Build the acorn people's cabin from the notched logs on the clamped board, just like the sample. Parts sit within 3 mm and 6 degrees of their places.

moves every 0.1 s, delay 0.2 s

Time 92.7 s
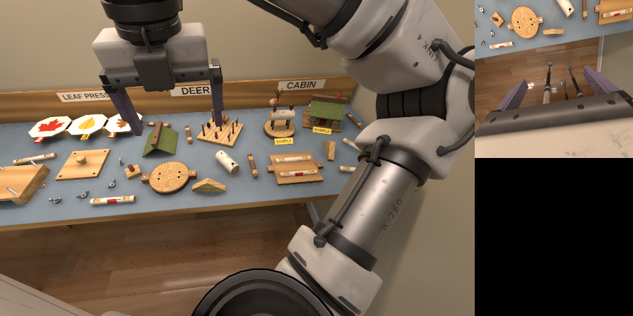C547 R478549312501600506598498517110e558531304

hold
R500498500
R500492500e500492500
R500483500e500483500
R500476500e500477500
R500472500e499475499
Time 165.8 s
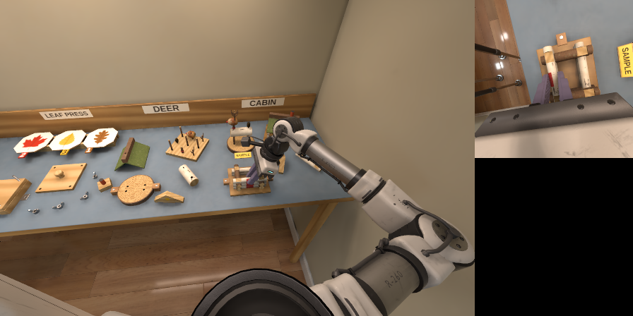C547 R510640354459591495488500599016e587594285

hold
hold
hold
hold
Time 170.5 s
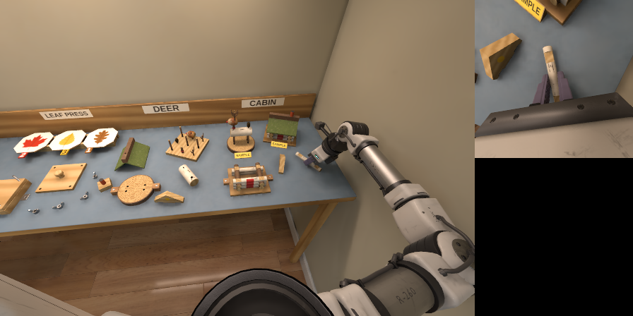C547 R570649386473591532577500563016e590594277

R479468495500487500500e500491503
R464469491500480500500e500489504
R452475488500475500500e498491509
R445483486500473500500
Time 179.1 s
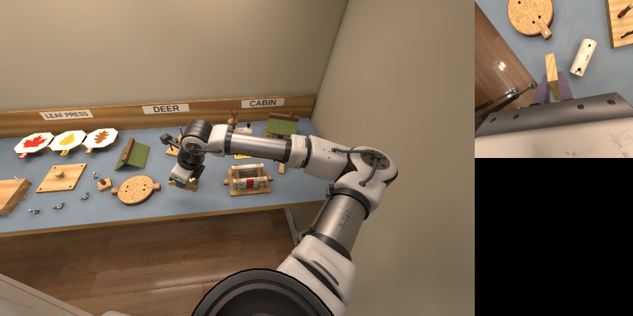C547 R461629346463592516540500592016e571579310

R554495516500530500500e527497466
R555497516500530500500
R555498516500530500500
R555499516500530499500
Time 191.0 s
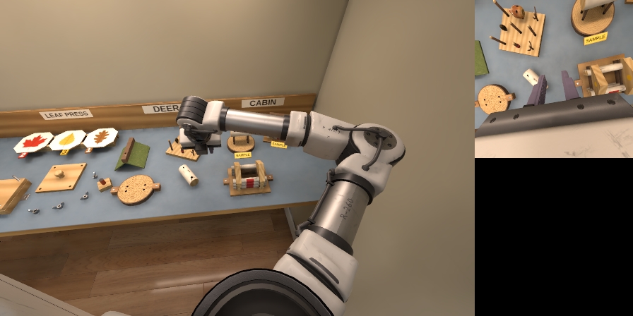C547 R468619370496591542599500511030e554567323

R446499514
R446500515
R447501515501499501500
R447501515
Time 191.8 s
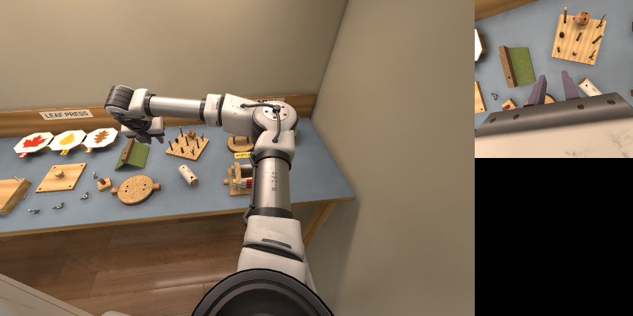C547 R423619382495591542599500511030e511568337

R449509514
R455512513
R464514511
R478515507502500500500
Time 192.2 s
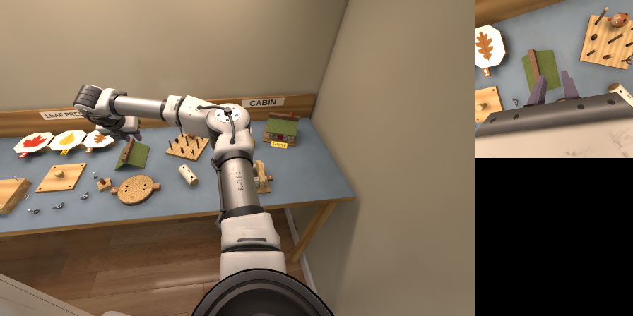C547 R404622387496591542599500511030e493570336

R489512504
R497507502
hold
hold
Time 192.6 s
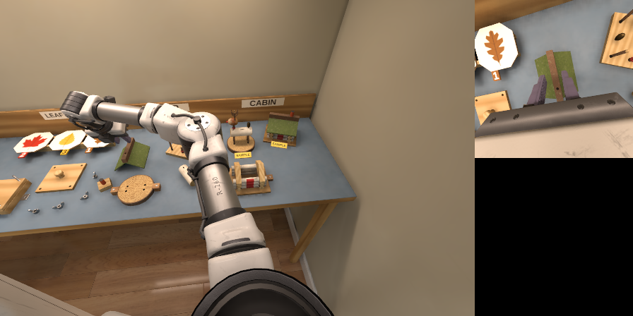C547 R393627390496590544599499511030e480573334

hold
R500508501500499500500
R500517501
R501523501
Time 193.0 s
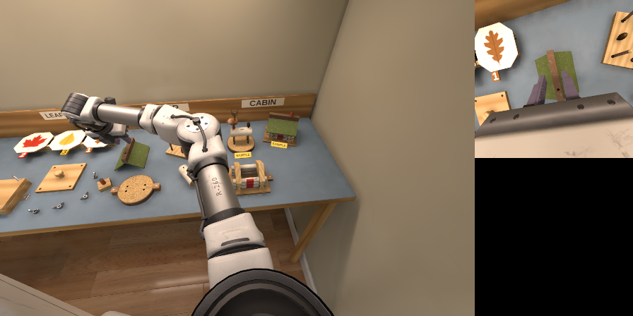C547 R393628390495590544599500511030e480573334

R501523501
R500519500
R499513500
R500506500
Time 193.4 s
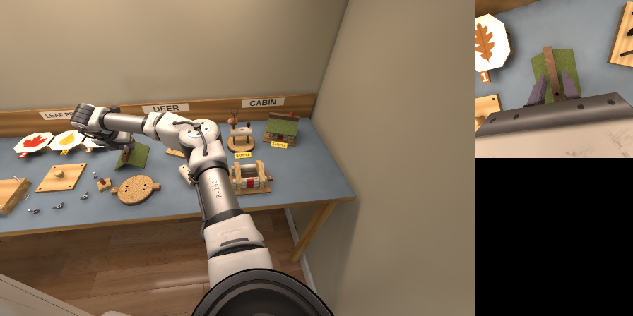C547 R393638391495590544599500512030e480578334

hold
hold
R500500500500500500478
hold
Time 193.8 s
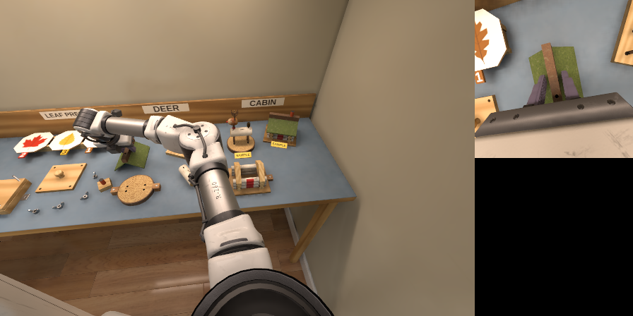C547 R393639391495590544599500512030e480579334

hold
hold
hold
hold
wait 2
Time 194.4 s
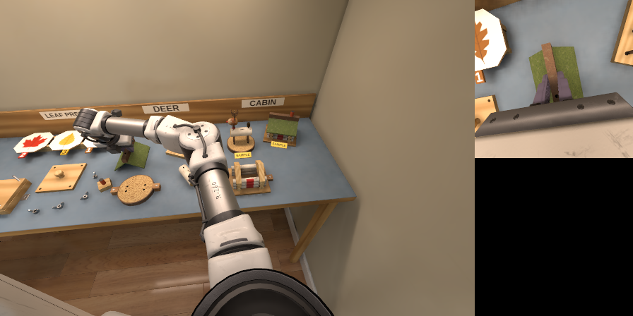C547 R393639391495590544599500512015e480579334

R500493500
R500485500
R500472500
R502463500
R509463498499498501500
R520471495499496500500
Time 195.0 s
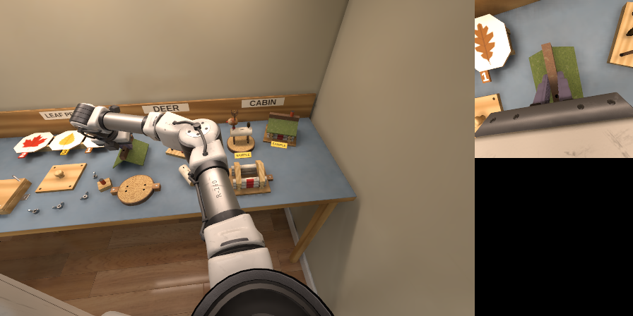C547 R393634391495590544599499512015e480576334

R534481491500491500500
R546487489500485500500
R553491488500480500500e574501504
R554493487499478500500e574503498
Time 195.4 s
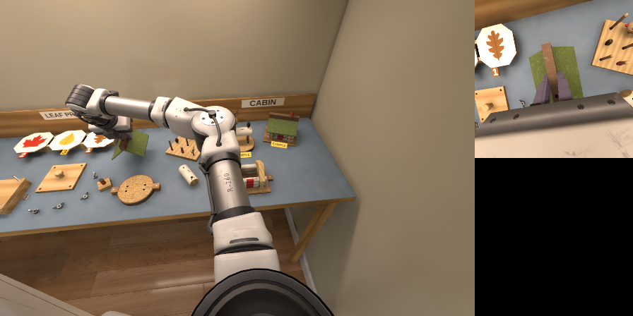C547 R403621388491590543598500521015e499569337

R553496486499477500500
R553497486500476500500
R554498486500476500500
R555499487499476500500
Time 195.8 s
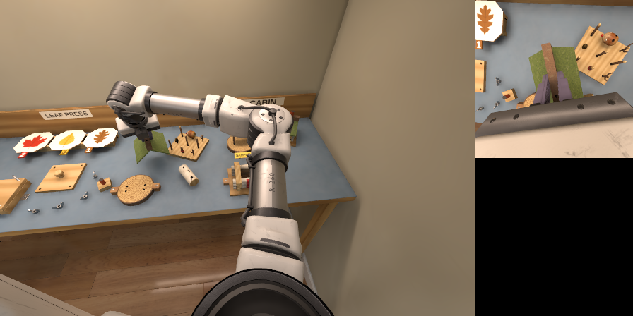C547 R425618383478590538586500550015e528570334

R555499487499476500500
R555500486500476500500
R555500486500476500500
R555500486500476499500
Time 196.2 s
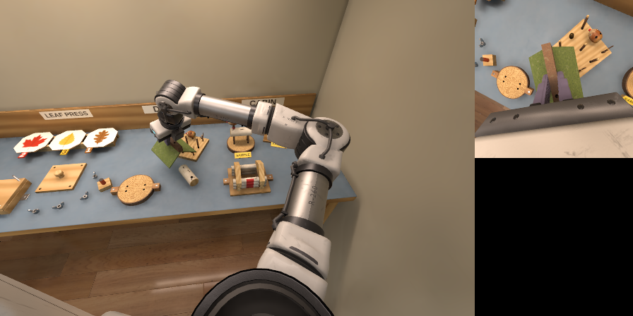C547 R448617377466590528565500576015e553574324

R555500487499476499500
R555501486499476500500e533520469
R556501487499476500500
R556502486500476500500
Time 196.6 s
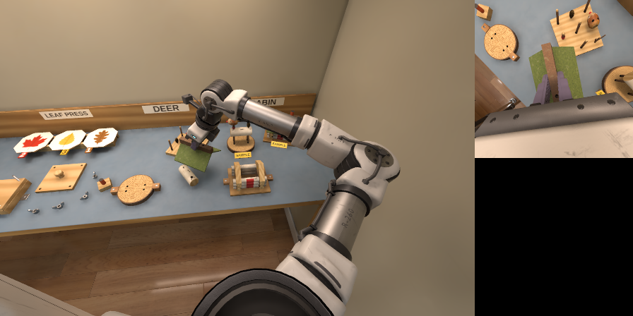C547 R470617371459590515535500594015e570581311

R556503486500476500500
R555503486500477500500
R550504488499483499500
R542506490499489499500
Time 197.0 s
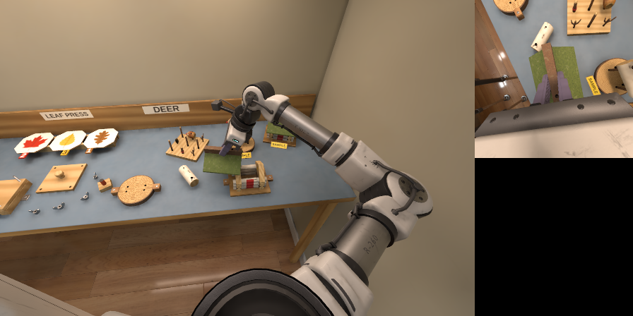C547 R493618366456590501502500600015e579587299

R528508493
R516509496500498500500
R506506499
hold
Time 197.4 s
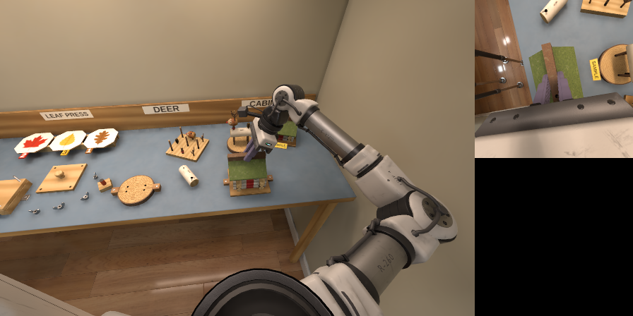C547 R508621362456590495488500599015e583589293

hold
hold
R500504499
R500508499
R500510500500500501500
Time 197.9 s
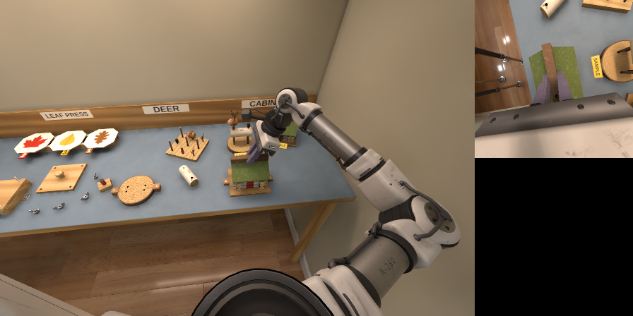C547 R509622362457590495488500599015e584590292

R500509500
R500508500
R500507500500500500510
hold
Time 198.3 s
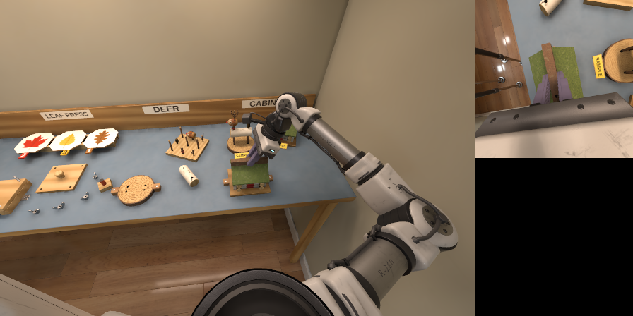C547 R509625362456589495488500599015e584592291

hold
hold
hold
hold
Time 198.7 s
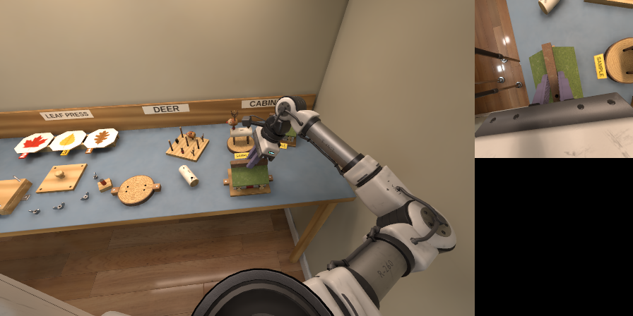C547 R509627362456590495488500599025e584593291

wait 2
R500493500
R499486500
R491478499
R480475499500501500503
R464479499500505500500
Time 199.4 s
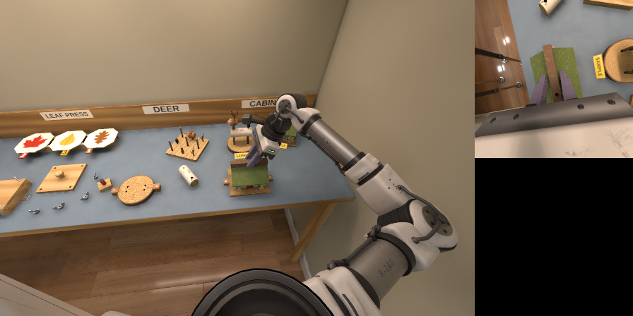C547 R509624362456590495488500599025e583590292

R452486499500508500500
R444491498500511500500
R442494498500513500500
R441496497500513500500
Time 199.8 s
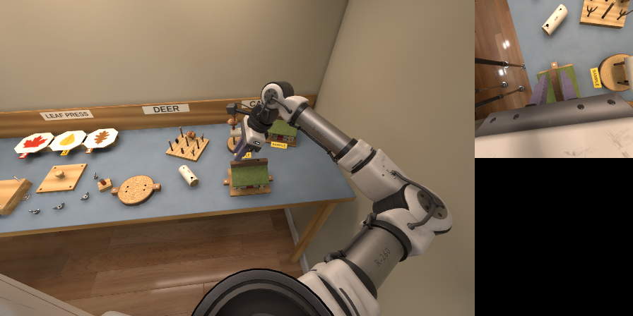C547 R493616361456590498495500600028e579585301

R441497497500513500500
R441499498500514500500e471489531
R441499498500514500500
R442500498500514500500
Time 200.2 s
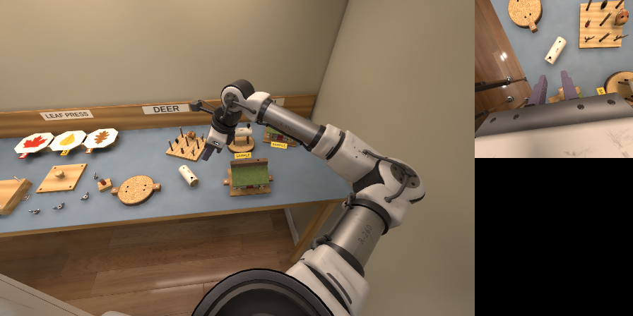C547 R469614360457590506514500599028e568579313

R442500498500513500500
R442502497500513501500
R442502497501514501500
R442503498500514500500
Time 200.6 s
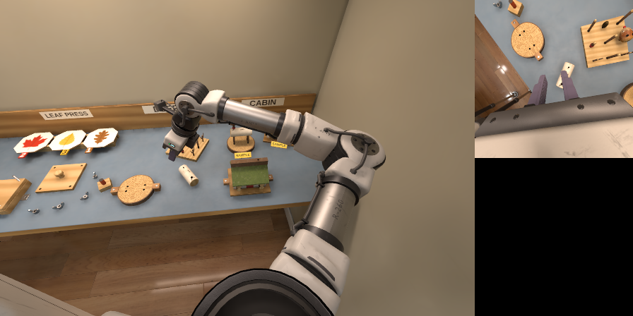C547 R445614359460590514533500594028e551572325

R442503498500513500500
R442506498500513500500
R443507498500514500500e440498515
R444510497500514500500
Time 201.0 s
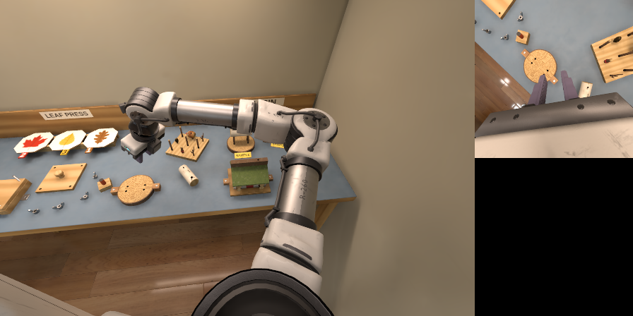C547 R424615358463590521549500587028e535568332

R444512497500514500500
R446517498500513500500
R448521498500512500500
R458527498500509500500
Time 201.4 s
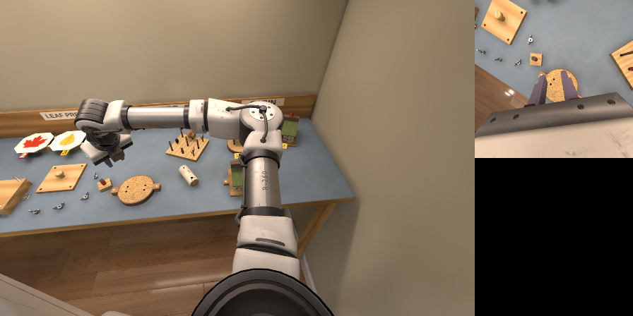C547 R397620356468591528567500575028e503568337

R469530499501506500500
R483526500501503501500
R493518500500501501500
R499509501
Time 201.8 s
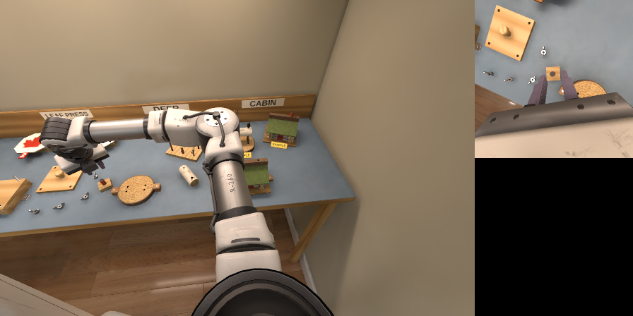C547 R382630356472591532574500567028e489572336

R500503500500500500500
hold
hold
R501508501
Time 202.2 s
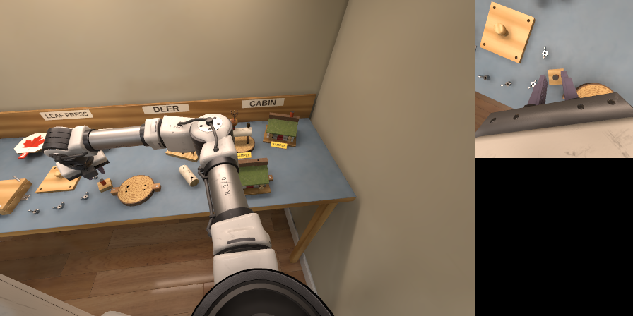C547 R380635356472590532575500566028e487575335

R501516501
R500522500
R500522500
R500518500
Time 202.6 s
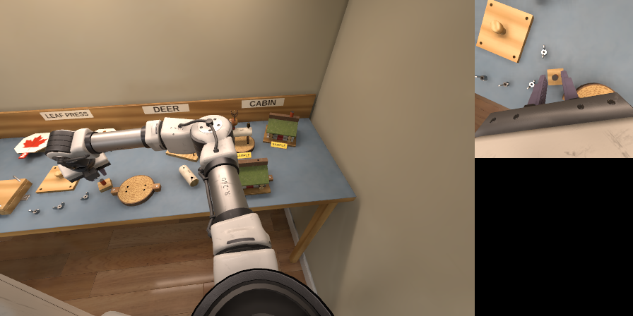C547 R380639356472590532575500566028e487577335

R500512500
hold
R500503500
hold
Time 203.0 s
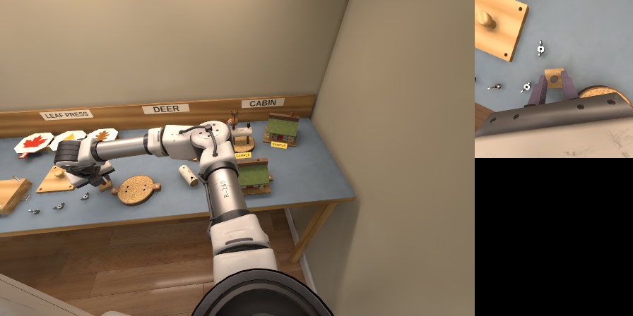C547 R380645356472590532575500566028e486580335

R500500500500500500479
hold
hold
hold
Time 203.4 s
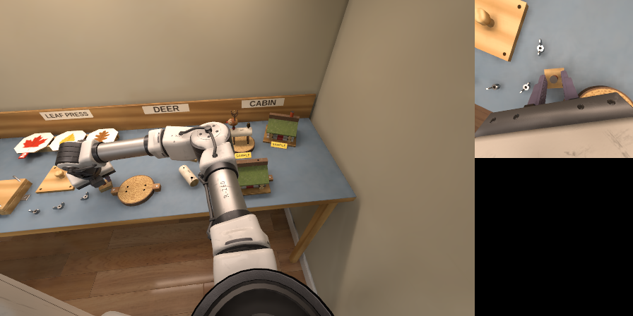C547 R380646356472590532575500566028e486580335

hold
hold
hold
hold
R500498500
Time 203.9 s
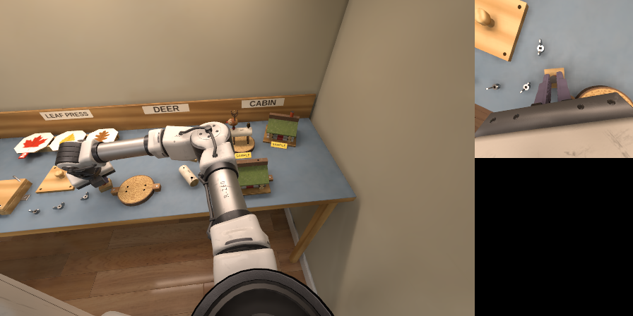C547 R380645356472590532575500566012e486580335

R500496500
R500492500
R501488500
R504477500500501500500
R508467500
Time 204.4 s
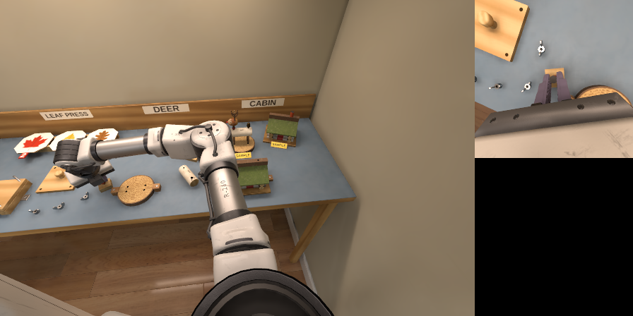C547 R380643356472590532575500566012e486580335

R520461501500503500500
R533462502500506500500
R544467503499508500500
R550473503499509500500
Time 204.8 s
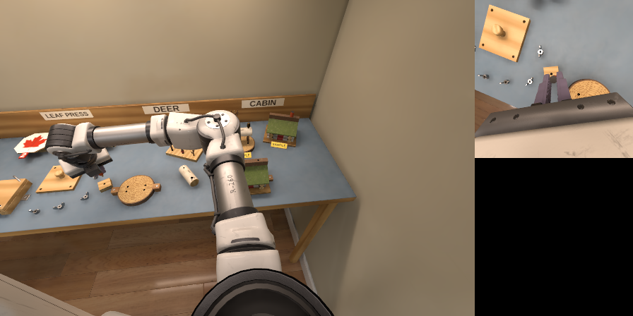C547 R386630356473590533577500563012e491573336

R554480503500510499500
R555484503500510499500
R556487503500510500500
R557489503499510500500
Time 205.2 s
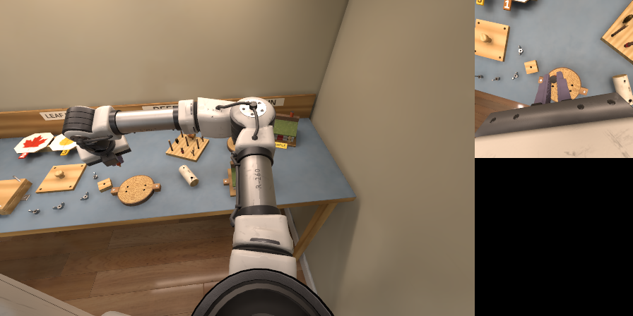C547 R410618358478590537586500551012e513564336

R557492503499510500500
R557493503500510499500
R557495503500510499500
R558495503500510500500
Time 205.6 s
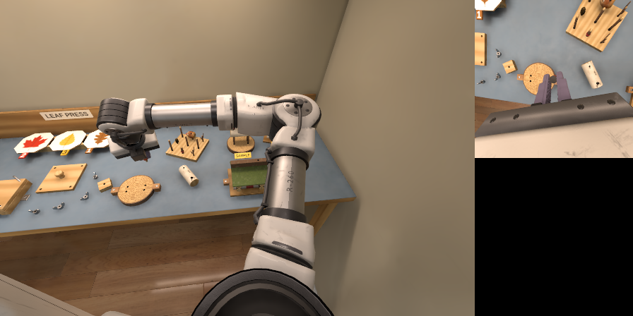C547 R433615359483590540592500539012e533561332

R558496503499510500500
R558497503499510500500
R557498503500510499500
R557499503500509499500
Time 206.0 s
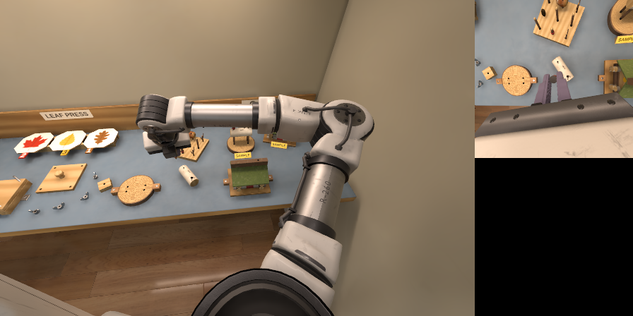C547 R454613360488590541596501527012e548560325

R558499503500509500500
R558499503500510500500
R558500503500510500500
R557501503500510499500
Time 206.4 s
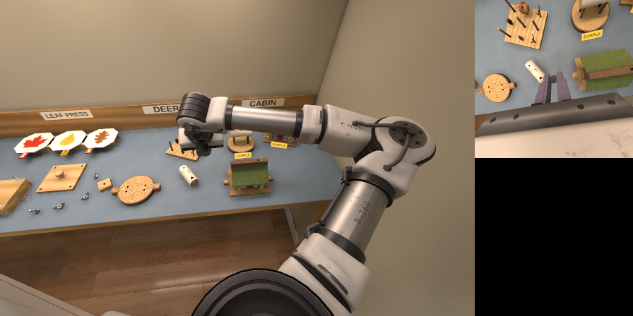C547 R481612362494590543599501512012e570561309

R558502503500510500500
R557502503500509500500
R551504503500506500500
R542506502500503499500
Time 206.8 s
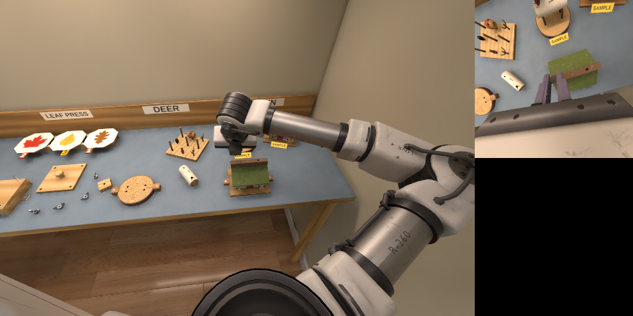C547 R504613363500590543600501498012e583563293

R528508501
R515508501500501500500
R505506501
hold
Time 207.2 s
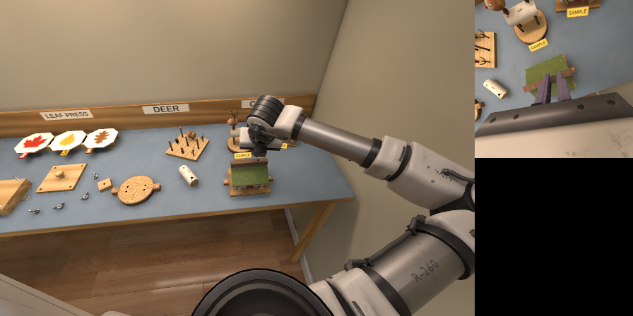C547 R517615363502590543600500495012e587565284

hold
hold
R500501500
R500503500500500499500
R500505500
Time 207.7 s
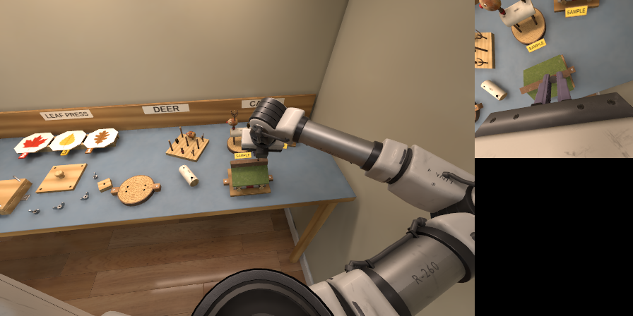C547 R517616364502590543600501495012e588566284

R499505500
R499505500
R500505500
R500505500
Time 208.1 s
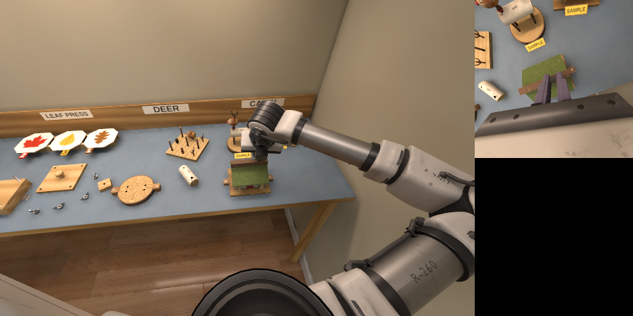C547 R517618364502590543600500495012e588567284

R500505500
R500505500
R500505500
R500503500500500500510
